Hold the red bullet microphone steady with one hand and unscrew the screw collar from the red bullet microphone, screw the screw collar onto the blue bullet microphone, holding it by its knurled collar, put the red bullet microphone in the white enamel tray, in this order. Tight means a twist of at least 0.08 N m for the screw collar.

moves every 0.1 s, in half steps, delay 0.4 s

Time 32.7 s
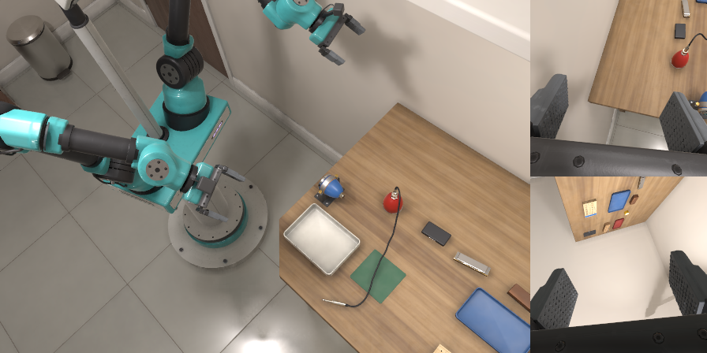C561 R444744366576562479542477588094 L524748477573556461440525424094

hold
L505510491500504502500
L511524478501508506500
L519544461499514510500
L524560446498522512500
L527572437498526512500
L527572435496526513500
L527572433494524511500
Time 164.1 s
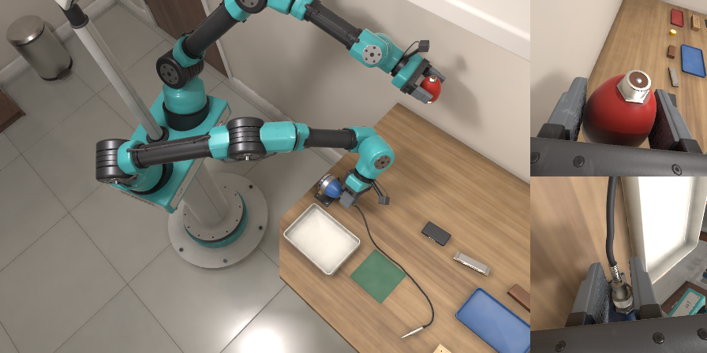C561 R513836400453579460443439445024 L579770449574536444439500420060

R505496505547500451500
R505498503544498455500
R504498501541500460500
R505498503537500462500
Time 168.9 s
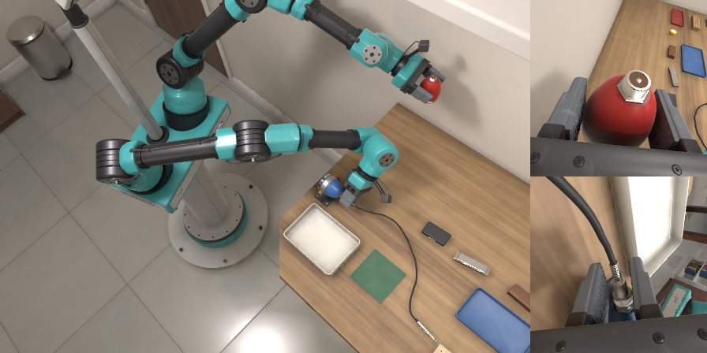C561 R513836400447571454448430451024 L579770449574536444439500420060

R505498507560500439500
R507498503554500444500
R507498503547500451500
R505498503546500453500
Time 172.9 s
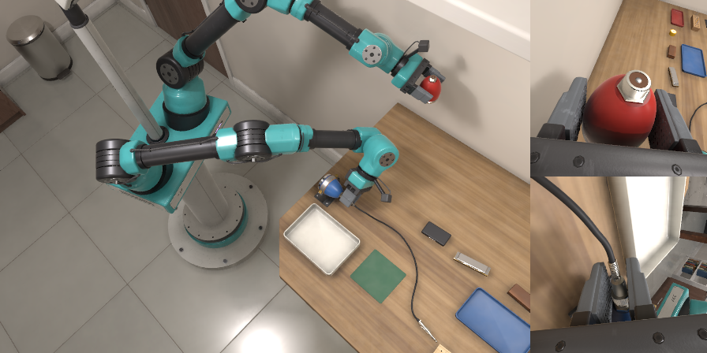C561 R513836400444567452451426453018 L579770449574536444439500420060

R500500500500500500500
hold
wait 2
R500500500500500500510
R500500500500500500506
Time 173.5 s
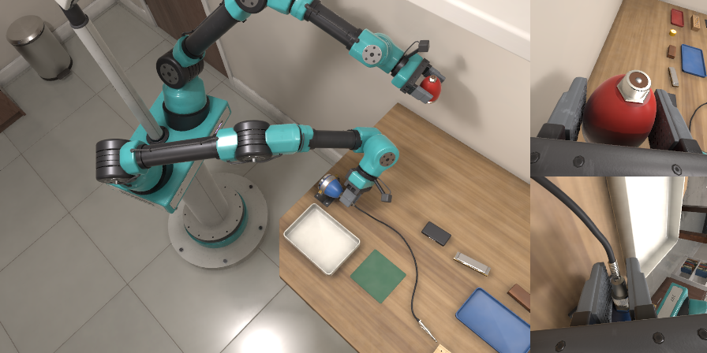C561 R513836400444567452452426453018 L579770449574536444439500420060

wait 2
R500500500503500495500
R502502500517500481500
R502504502533500465500
R503504504547500451500
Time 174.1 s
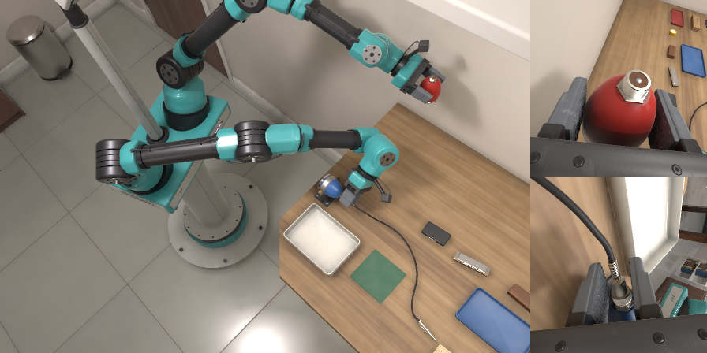C561 R513836400444567452452426453024 L579770449574536444439500420060

R505502505556500441500
R507500505560502439500
R507500505560502439500
R505500505554500442500
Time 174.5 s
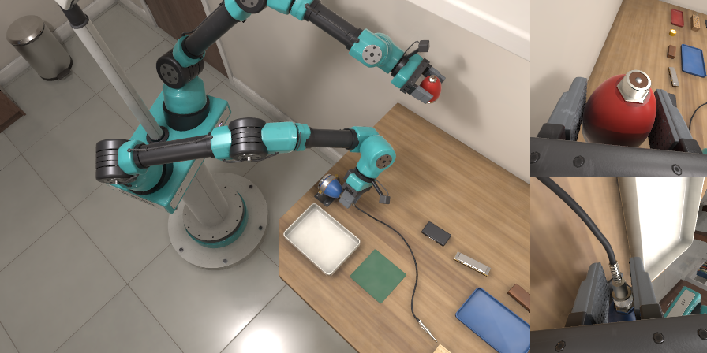C561 R513836400450576458445435447024 L579770449574536444439500420060

R505496503549500448500
R505498503548500453500
R505498503542500457500
R505498503539500460500
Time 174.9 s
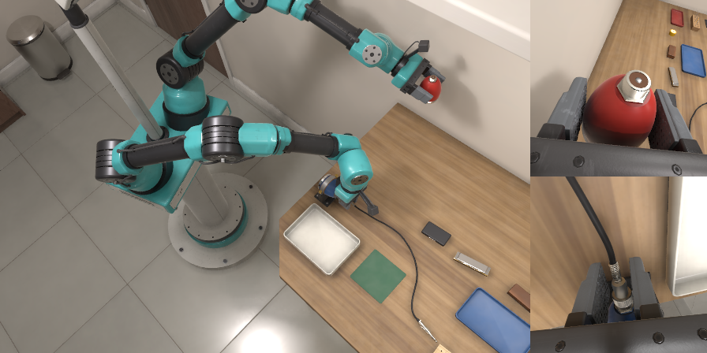C561 R514837401494600500427496431024 L579770449574536444439500420060

R505496503535498463500
R502498502535498465500
R502496502535500465500
R504496501537500462500
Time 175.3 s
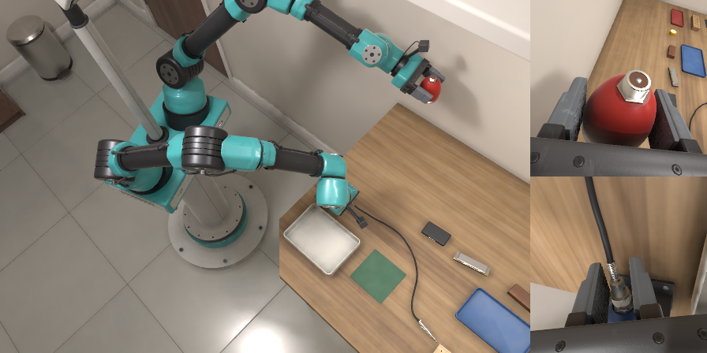C561 R515837402529590533434544438024 L579769449574536444439500420060

R504494501533498465500
R504496499525498474500
R504496499516498484500
hold
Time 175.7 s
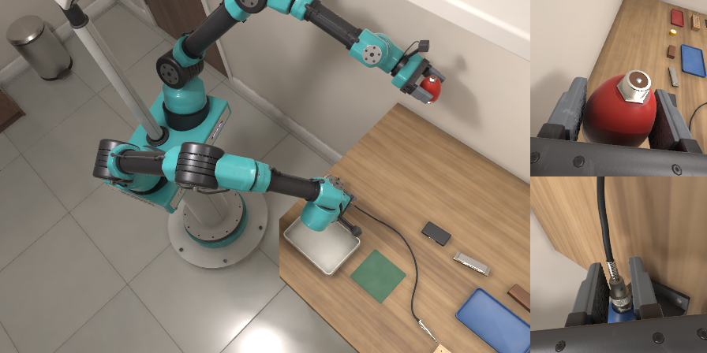C561 R516836403551568552450573453024 L579770449574536444439500420060

R500500500504500497500
hold
hold
R500500500500500500476
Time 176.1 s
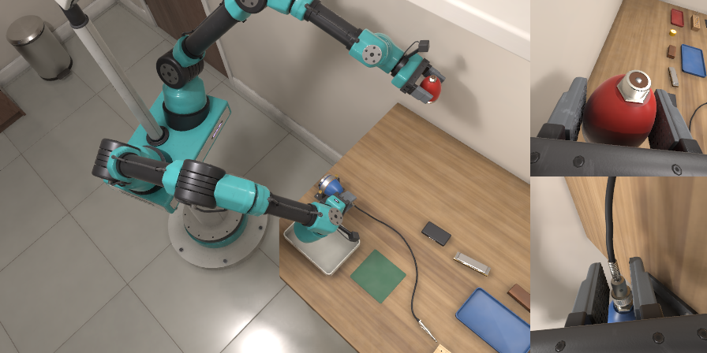C561 R516835403561548562465588467024 L579770449574536444439500420060

R500502500
hold
hold
R500502502495498505500
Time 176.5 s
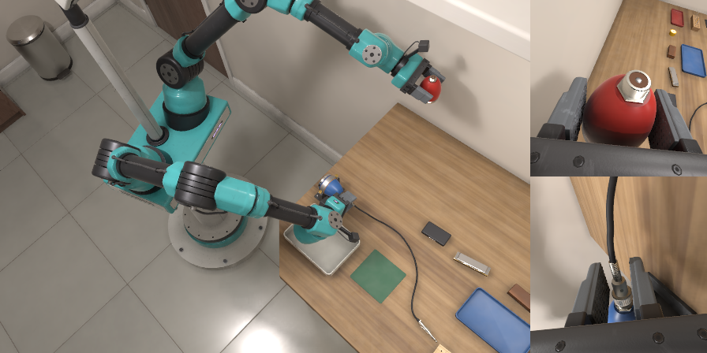C561 R516835403562545564467589469024 L579770449574536444439500420060

R498504502483498519500
R496506501470500531500
R496506501467500535500
R496506501467500535500
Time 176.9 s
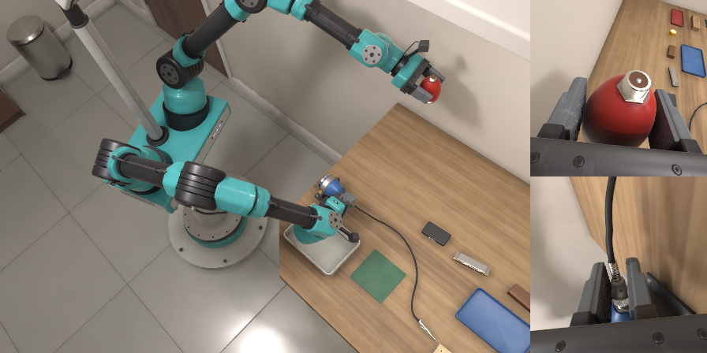C561 R516835403562545564467589469018 L579770449574536444439500420060

R496506501465500535500
R496506499465502537500
R496504499465502537500
R496504499463502538500
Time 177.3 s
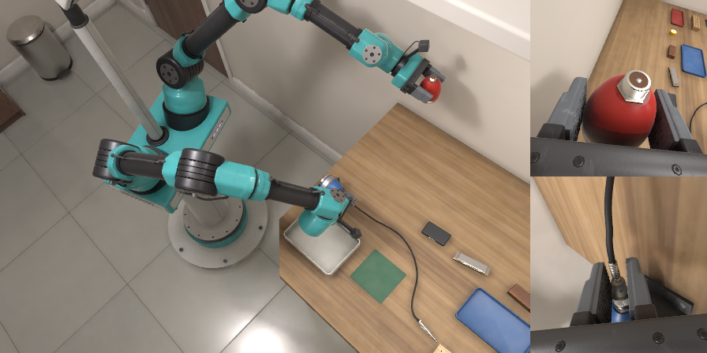C561 R516836403551567554451574454018 L579770449574536444439500420060

R495504497456502545500
R493504495449502552500
R493502495446502556500
R493500495444502557500
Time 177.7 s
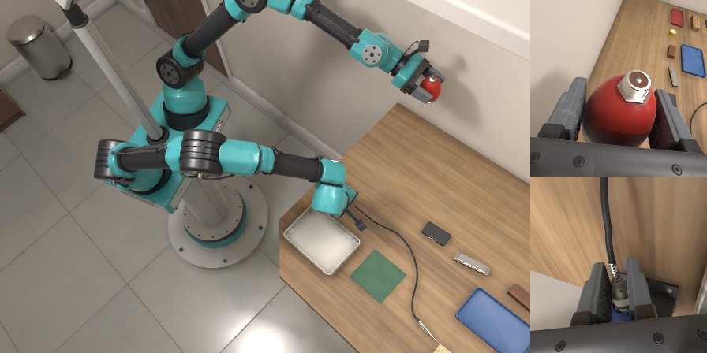C561 R515836402529590533435544438018 L579770449574536444439500420060

R493498495443500555500
R493498495445500554500
R493496497451502550500
R495496497459502540500
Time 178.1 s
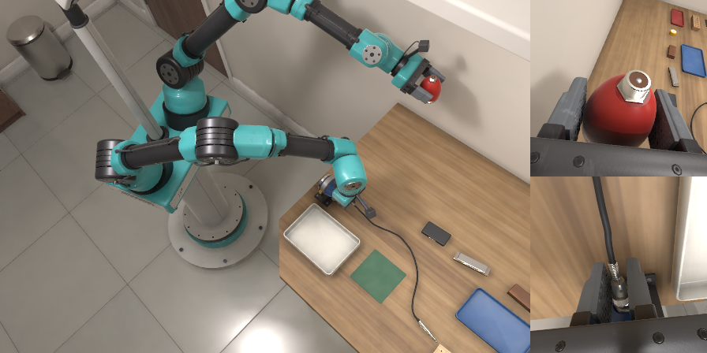C561 R514837401492600498428493431018 L579770449574536444439500420060

R496498499472500526500
R496498499482500517500 L500498500
hold
R498500500496500503500
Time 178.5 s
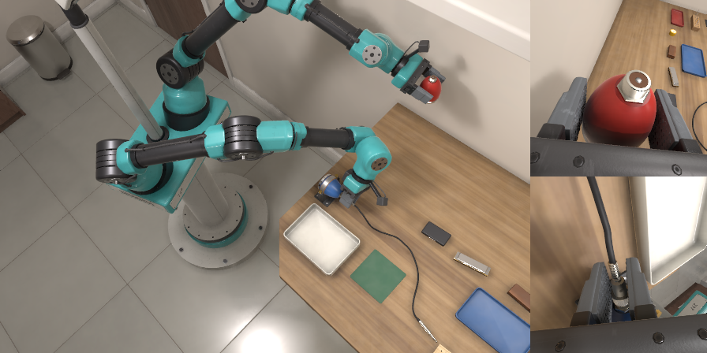C561 R513836400454581462442441444018 L579770449574536444439500420060

hold
hold
R500500500500500500500
hold
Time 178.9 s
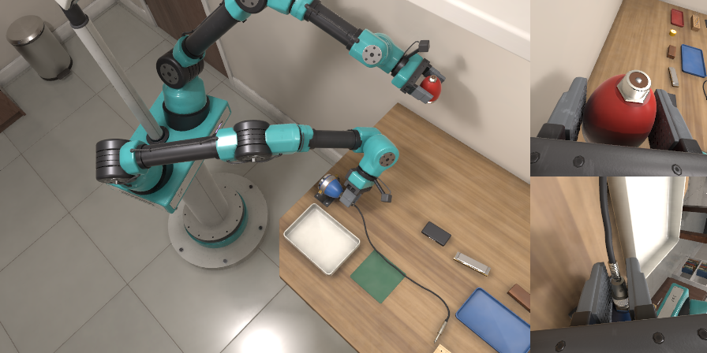C561 R513836400444567452451426453018 L579770449574536444439500420060

hold
hold
R500500500500500500510
R500500500500500500506
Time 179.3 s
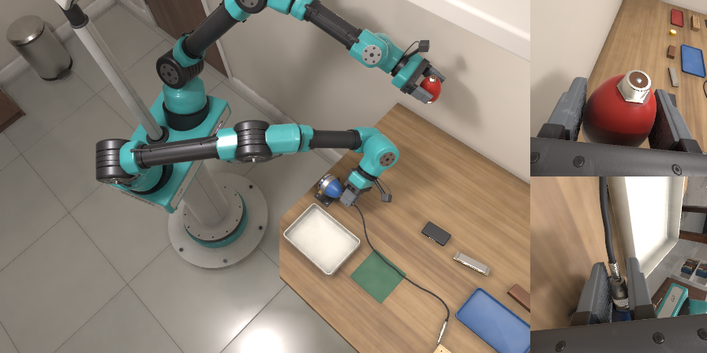C561 R513836400444567452452426454018 L579769449574536444439500420060

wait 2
R500500500505500495500
R500502502519500479500
R502502502535500463500
R505502503547500451500
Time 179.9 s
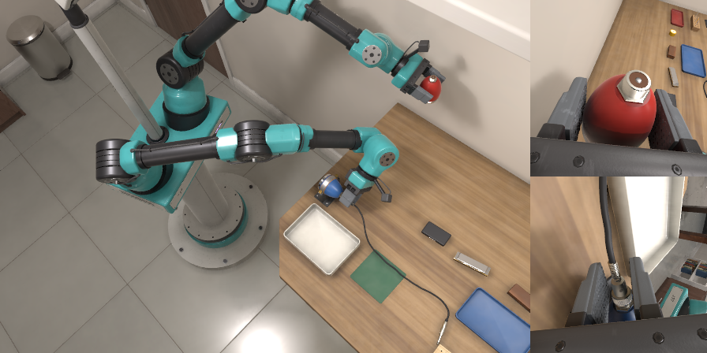C561 R513836400444567452452426454024 L579769449574536444439500420060

R505504505556500441500
R505502505561502436500
R507500505560502439500
R507498505556500441500
